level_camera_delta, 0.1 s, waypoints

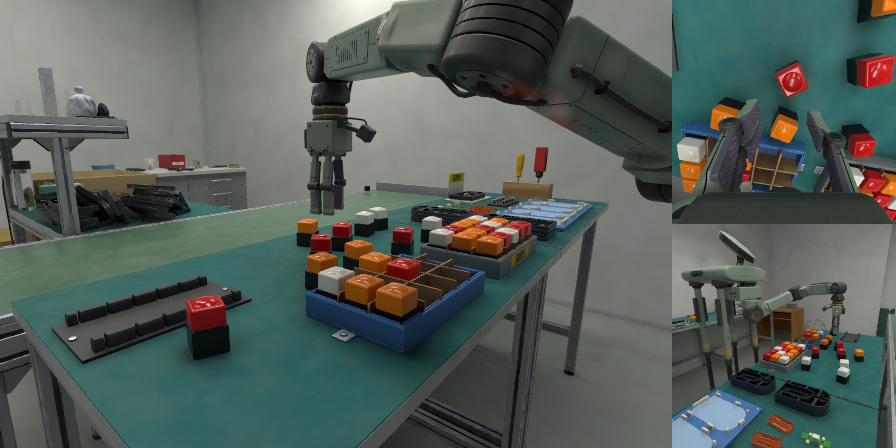R -9 110 710, 1 100 -1, 46 0 89, 52. Base. Camera 241, 0 21 98, 100 0 0

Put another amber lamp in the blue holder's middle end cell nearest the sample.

R468505598500499501500 B500500500
